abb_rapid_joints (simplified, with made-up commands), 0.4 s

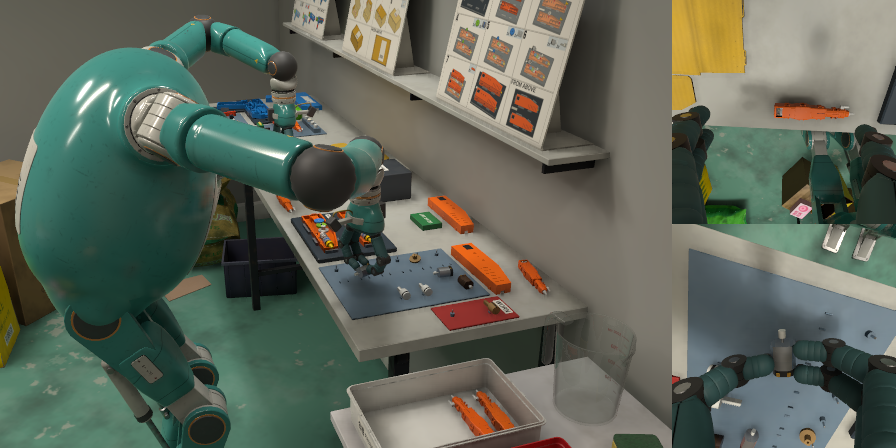R joints 73 79 -64 126 80 -80 -44, 392 -262 36, 0 -1 -100, -32 95 -1, 15, tips 0 -17 130, 12 15 131, -12 15 131. L joints 87 90 -70 132 -88 80 -26, 368 272 106, -1 0 -100, 0 -100 0, 126, tips 0 75 145, 12 -74 147, -12 -74 147. Torso joints 431. Base. Camera -22 -1415 661, 27 88 -39, 95 -30 -2
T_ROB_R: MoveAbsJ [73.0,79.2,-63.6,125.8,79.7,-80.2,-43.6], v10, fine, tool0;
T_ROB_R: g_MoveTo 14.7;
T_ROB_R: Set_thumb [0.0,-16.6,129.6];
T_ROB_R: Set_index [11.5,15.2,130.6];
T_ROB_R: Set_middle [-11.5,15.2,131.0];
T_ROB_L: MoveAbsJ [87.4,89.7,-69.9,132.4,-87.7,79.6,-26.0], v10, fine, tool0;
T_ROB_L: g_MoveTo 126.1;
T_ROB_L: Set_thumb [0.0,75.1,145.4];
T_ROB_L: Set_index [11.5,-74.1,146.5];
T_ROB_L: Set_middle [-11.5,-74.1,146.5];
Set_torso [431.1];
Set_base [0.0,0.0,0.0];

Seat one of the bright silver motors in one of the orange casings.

T_ROB_R: MoveAbsJ [81.9,63.6,-66.8,125.0,79.2,-87.2,-50.1], v300, fine, tool0;
T_ROB_R: g_MoveTo 0.2;
T_ROB_R: Set_thumb [0.0,-9.6,125.7];
T_ROB_R: Set_index [11.5,10.4,128.4];
T_ROB_R: Set_middle [-11.5,9.2,127.9];
T_ROB_L: MoveAbsJ [87.4,89.7,-69.8,132.4,-87.7,79.6,-26.1], v10, fine, tool0;
Set_base [0.0,0.1,0.0];
